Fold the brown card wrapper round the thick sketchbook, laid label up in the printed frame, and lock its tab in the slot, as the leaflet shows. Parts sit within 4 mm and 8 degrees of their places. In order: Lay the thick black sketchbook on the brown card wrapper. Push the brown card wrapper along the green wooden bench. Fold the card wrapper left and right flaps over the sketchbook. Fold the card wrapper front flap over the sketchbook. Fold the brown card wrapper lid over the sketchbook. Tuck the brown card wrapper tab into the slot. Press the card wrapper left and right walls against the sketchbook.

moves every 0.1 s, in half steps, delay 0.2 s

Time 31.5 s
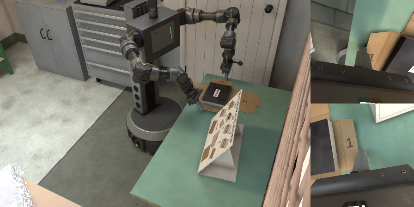C540 R551822606552582476459499409000e463741599 L602824684501600501459502409000e614730737

R503484508 L494486493
R505484509 L493484491
R504484511 L493482491
R506484511 L492482488e493482495
R506482511 L492482488
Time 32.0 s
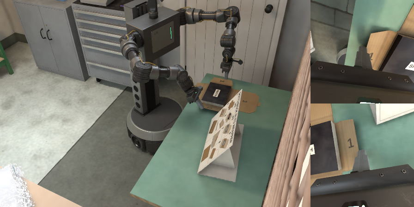C540 R552819607552582476459499409000e463739599 L602821684501600501459501409000e614729737

R506482511e507484503 L492484488
R506484511e507484503 L492486488
R506488511 L492488488
R506490511 L494488489
R504492511 L493490491
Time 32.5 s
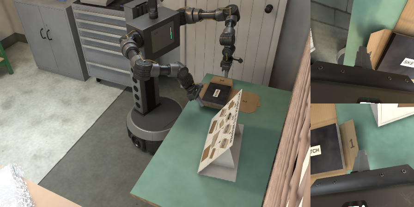C540 R552815608552582476459499409000e464736599 L601817682501600501459501409000e613725736

R503498503 L497498497
R499508497 L500508504
R497516492 L504516511
R496520489 L503520512
R496522489 L505522513
